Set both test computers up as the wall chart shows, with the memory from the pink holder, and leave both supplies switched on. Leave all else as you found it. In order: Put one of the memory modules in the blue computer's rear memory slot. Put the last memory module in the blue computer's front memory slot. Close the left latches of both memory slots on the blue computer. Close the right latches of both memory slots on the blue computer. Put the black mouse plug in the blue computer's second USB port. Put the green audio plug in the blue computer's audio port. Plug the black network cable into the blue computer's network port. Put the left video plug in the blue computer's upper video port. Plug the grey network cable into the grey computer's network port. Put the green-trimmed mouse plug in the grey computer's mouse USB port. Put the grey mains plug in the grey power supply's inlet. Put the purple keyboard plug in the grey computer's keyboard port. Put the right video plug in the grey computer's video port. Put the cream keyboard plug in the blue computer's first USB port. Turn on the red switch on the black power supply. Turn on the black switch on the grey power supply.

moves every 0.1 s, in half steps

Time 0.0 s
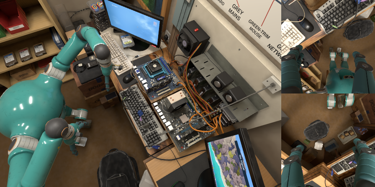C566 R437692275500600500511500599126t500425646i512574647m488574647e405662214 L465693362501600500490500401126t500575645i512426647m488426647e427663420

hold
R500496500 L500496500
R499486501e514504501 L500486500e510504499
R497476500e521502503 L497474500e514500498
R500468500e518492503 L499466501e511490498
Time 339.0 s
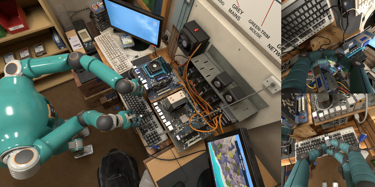C566 R505702305556577531532515406000t500490645i512513646m488500644e429715306 L510702351535584542497457590000t500506630i512506628m488492631e428660368

L499500499
L493502495
L485504489499500501500
L474510480494498505500
L463522474488498508500
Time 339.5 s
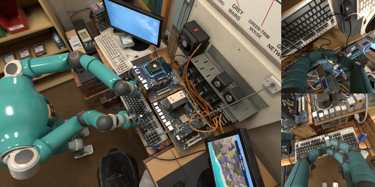C566 R505702305556577531532515406000t500490645i512513646m488500644e429715306 L507703349533585540497458591000t500506630i512506628m488492631e427661369

L459540469481498514500
L461560468473496518500
L472576471470496521500
L483588478469496522500
L495592486472496522500
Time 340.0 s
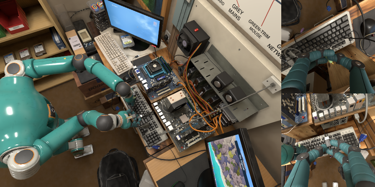C566 R505702305556577531532515406000t500490645i512513646m488500644e429715306 L498723340515598516500484599000t500506630i512506628m488492631e428671373

L503592492476498518500
L507586496482498513500
L508574501487498509500
L507554499491500505500
L504538499496500501500
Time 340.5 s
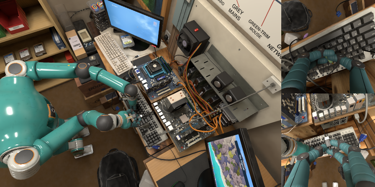C566 R505702305556577531532515406000t500490645i512513646m488500644e429715306 L500743339504600503500497600000t500506630i512506628m488492631e428683367

L501524501
L501516501
L500506500
hold
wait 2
L500502500
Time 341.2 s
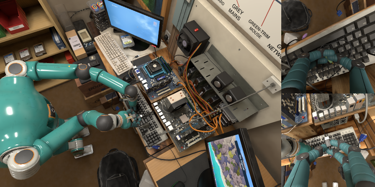C566 R505702305556577531532515406000t500490645i512513646m488500644e429715306 L500746339505600503499497600000t500506630i512506628m488492631e428685366

L499506501
L499508501500500503500
L501508501
L500508500500500500500
L500500500t500488490i500504496m500515492
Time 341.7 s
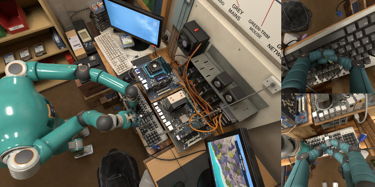C566 R505702304556577531532515406000t500490645i512513646m488500644e429715306 L500747339503600503499497600000t500506630i512506628m488492631e428686365

Lt500487489i500505495m500516491
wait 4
Lt500487490i500505496
Lt500492493i500499498m500510494
Lt500504499i500486502m500498498
Lt500513500i500477502m500489499
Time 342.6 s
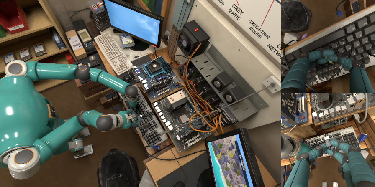C566 R505702305556577531532515406000t500490645i512513646m488500644e429715306 L500747339504600503499497600000t500507629i512504627m488492630e428686366

Lt500516502m500488500
Lt500513502i500478502m500488501
Lt500509501i500484502m500491501
L500500500i500493501
Lt500504500i500501500
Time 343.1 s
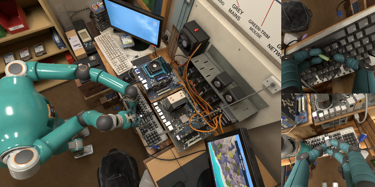C566 R505702304556577531532515406000t500490645i512513646m488500644e429715306 L499747339504600503499498600029t500522630i512476630m488477631e428686366

Lt500503500
Lt500499500i500500501m500498500
L500496500t500492498i500502499m500504498
L500490500t500487496i500505498m500508497
L500482500500504500500t500484493i500510495m500512495
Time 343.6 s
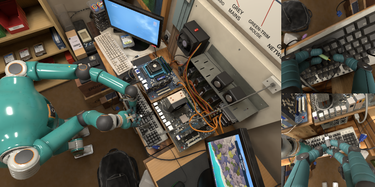C566 R505702305556577531532515406000t500490645i512513646m488500644e429715306 L499746339504600503499497600021t500517628i512480630m488479629e428685366

L500476500501510501500t500488494i500509496m500511496
L501478499503528500500t500509504i500497502m500497503
L502484496506546500500i500494504
L500492497510562502500
L500496494510572502500
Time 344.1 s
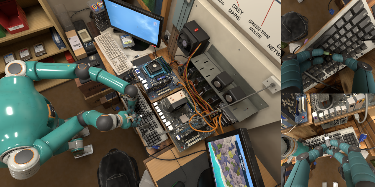C566 R505702305556577531532515406000t500490645i512513646m488500644e429715306 L500741339504600506532493594022t500520629i512481630m488481630e428682365

L502498496510578502500
L502496496510578502500
L500498497510580502500
L500498497510578502500e499490511
L500498497513578502500
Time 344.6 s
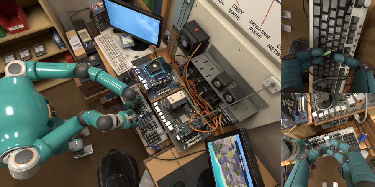C566 R505702304556577531532515406000t500490645i512513646m488500644e429714306 L500741338509599512588487546024t500521630i512480630m488480631e428681366

L502496496511578501500
L500500497510576502500
L500498500508570503500
L500498497507554502500
L500500497504536502500
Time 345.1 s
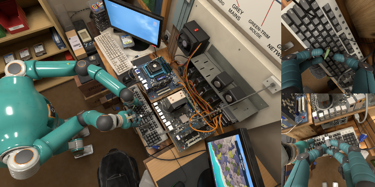C566 R505702305556577531532515406000t500490645i512513646m488500644e429714305 L500740337516598513597487482024t500521630i512480630m488480631e428680370

L500500500501518501500
L500500500500506500500
hold
hold
R502500496 L500504497499490501500t500496500i500503500m500503500
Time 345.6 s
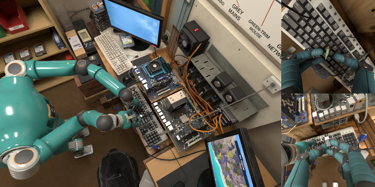C566 R505702305556577531532515406000t500490645i512513646m488500644e429714305 L500740337517598512595487473024t500521630i512480630m488480631e428680371

R503500492 L499508493496480501500t500496499i500502499m500502499
R508500485 L498514489494470502500t500490495i500507497m500507497
R511500479e510492499 L499520487493464504500t500498499i500502499m500502499
R513500478e510490502 L501524489493468504500t500494497i500506498m500507498
R510500481e510492499 L499522493496480501500t500502502i500500501m500500501
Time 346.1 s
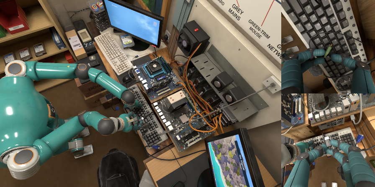C566 R508702300555577532532515406000t500490645i512513646m488500644e431713305 L500744334511599510599489500012t500514627i512486629m488485629e428683365

R508500485e509494498 L500518497497490500500t500496499i500505499m500505499
R505500490 L500512500t500500503i500501502m500502502
R503500495 L500506500500500500500t500497502i500503502m500503502
Lt500502502i500503502m500503502
Li500504501m500504501
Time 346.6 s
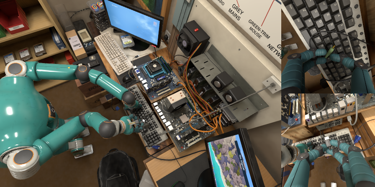C566 R509702298556577532532515406000t500490645i512513646m488500644e433712304 L500747334510599510599489504006t500512629i512489631m488490630e428685364

Li500505500m500505500
Li500505500m500505500
Li500505500m500505500
L500502500i500505500m500504501
Li500505500m500505501
